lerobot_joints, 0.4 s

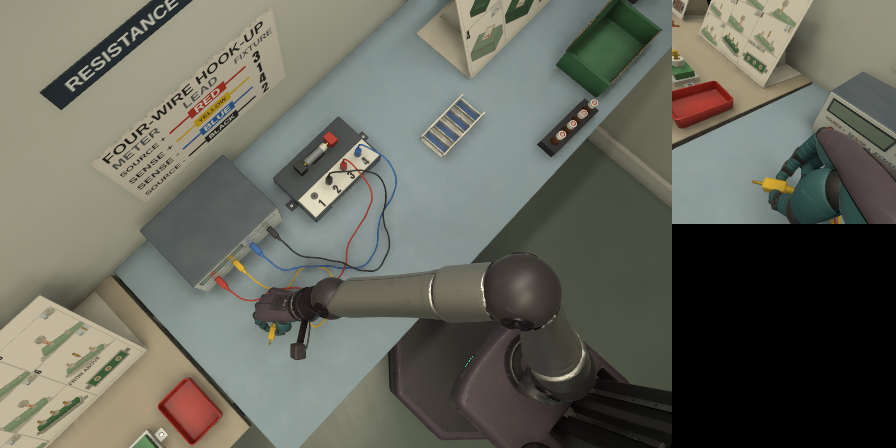R joints -9 36 24 102 31 9 -23, 508 334 81, -19 32 -93, 90 44 -3, 2, tips 16 34 124, 16 58 126, 7 45 63, -10 43 57, -22 42 51. Torso joints 677. Base. Camera 406 242 1160, 15 -16 -98, -72 -69 0
{"j1.pos": -9.1, "j2.pos": 36.2, "j3.pos": 23.9, "j4.pos": 101.7, "j5.pos": 30.6, "j6.pos": 9.4, "j7.pos": -22.7, "grip.pos": 2, "thumb_x.pos": 15.7, "thumb_y.pos": 34.5, "thumb_z.pos": 124.4, "index_x.pos": 15.7, "index_y.pos": 58.4, "index_z.pos": 125.6, "middle_x.pos": 6.7, "middle_y.pos": 45.0, "middle_z.pos": 63.3, "ring_x.pos": -10.1, "ring_y.pos": 42.7, "ring_z.pos": 56.6, "little_x.pos": -21.7, "little_y.pos": 41.6, "little_z.pos": 51.4, "t1.pos": 676.8, "forward.pos": 0.0, "left.pos": 0.0, "turn_left.pos": 0.0}

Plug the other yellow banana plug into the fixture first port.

{"j1.pos": -36.0, "j2.pos": 22.4, "j3.pos": -15.8, "j4.pos": 107.5, "j5.pos": 9.3, "j6.pos": 16.6, "j7.pos": -5.2, "grip.pos": 0, "thumb_x.pos": 17.7, "thumb_y.pos": 51.6, "thumb_z.pos": 118.4, "index_x.pos": 18.7, "index_y.pos": 41.9, "index_z.pos": 119.1, "middle_x.pos": 6.7, "middle_y.pos": 45.0, "middle_z.pos": 63.1, "ring_x.pos": -10.6, "ring_y.pos": 42.2, "ring_z.pos": 57.1, "little_x.pos": -21.1, "little_y.pos": 40.8, "little_z.pos": 52.0, "t1.pos": 676.7, "forward.pos": 0.1, "left.pos": 0.0, "turn_left.pos": 0.0}
